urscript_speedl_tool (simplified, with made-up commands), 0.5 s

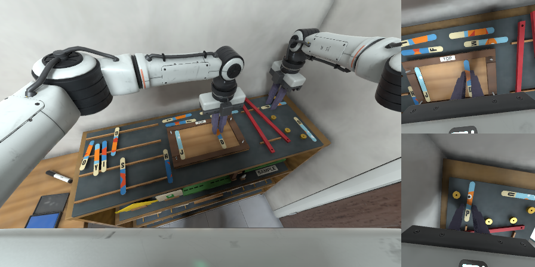R 313 464 494, 0 100 0, 28 0 -96, 26. L 64 452 344, 0 100 0, 96 0 27, 14. Base. Head 0 54. Camera 487, 0 81 58, 100 0 0

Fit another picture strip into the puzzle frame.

right: speedl(in_tool([0.000, 0.001, 0.000, 0.00, 0.00, 0.02]), a=5)
right: rq_move(254)
left: speedl(in_tool([0.001, 0.000, 0.001, 0.00, 0.00, 0.00]), a=5)
left: rq_move(198)
set_base([0.000, 0.000, 0.000])
set_head([0.00, 0.00])
